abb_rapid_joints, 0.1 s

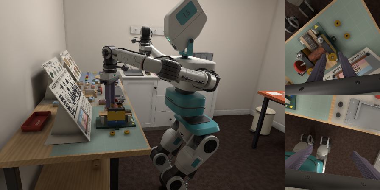R joints 138 57 -90 125 -44 106 -105, 261 -217 1082, 0 0 -100, 0 -100 0, 128. L joints 106 22 -93 69 103 -98 -165, 547 132 974, 0 0 -100, 54 84 0, 40. Torso joints 282. Base. Camera 676 1054 1327, -30 -90 -31, -95 29 5
T_ROB_R: MoveAbsJ [137.8,56.6,-89.9,125.3,-44.2,105.6,-104.6], vmax, fine, tool0;
T_ROB_R: g_MoveTo 128.0;
T_ROB_L: MoveAbsJ [106.1,21.8,-93.2,69.1,103.0,-98.1,-165.2], vmax, fine, tool0;
T_ROB_L: g_MoveTo 40.1;
Set_torso [282.4];
Set_base [0.0,0.0,0.0];

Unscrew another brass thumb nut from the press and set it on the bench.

T_ROB_L: MoveAbsJ [105.9,21.8,-92.9,69.0,102.8,-98.2,-167.3], vmax, fine, tool0;
T_ROB_L: g_MoveTo 0.1;
